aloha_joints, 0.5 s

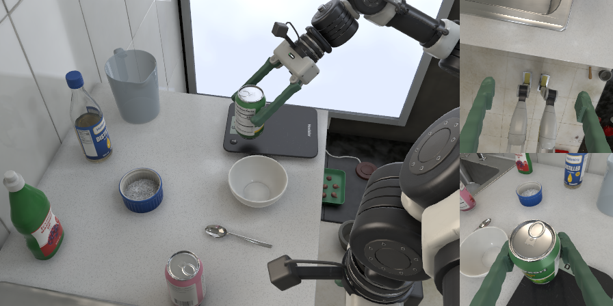R joints 45 55 8 100 -72 -2 56, 629 -440 127, 62 53 -57, 65 -76 0, 64. L joints 147 13 -90 115 -84 27 -166, 430 59 245, 0 0 -100, 0 -100 0, 124. Torso joints 424. Camera 530 294 821, 13 -65 -75, -98 -18 -1
[2.566, 0.222, -1.566, 2.016, -1.459, 0.468, -2.890, 1.00, 0.794, 0.958, 0.139, 1.746, -1.251, -0.036, 0.976, 0.52, 0.424]

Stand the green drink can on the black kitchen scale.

[2.567, 0.222, -1.566, 2.017, -1.459, 0.468, -2.889, 1.00, 0.623, 1.076, 0.177, 1.717, -1.175, 0.172, 0.857, 0.47, 0.424]
